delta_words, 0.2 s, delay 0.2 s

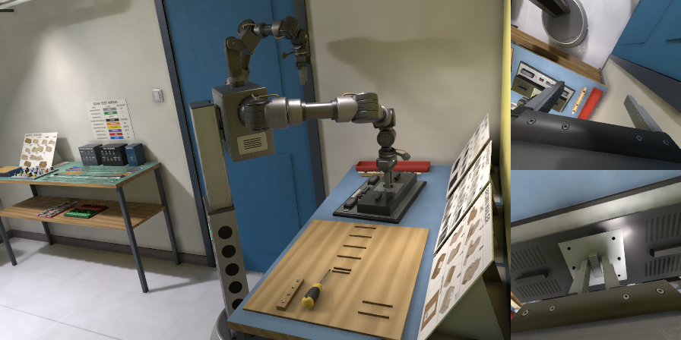R 475 665 1673, -1 100 1, -57 0 -82, 23. L 211 229 2117, 0 100 0, 24 0 97, 110. Base. Camera 738, -4 30 95, 99 15 0

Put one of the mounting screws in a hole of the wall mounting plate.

R left 1 up 16 near 1 tipaway 0 close 1 L right 0 B500500500
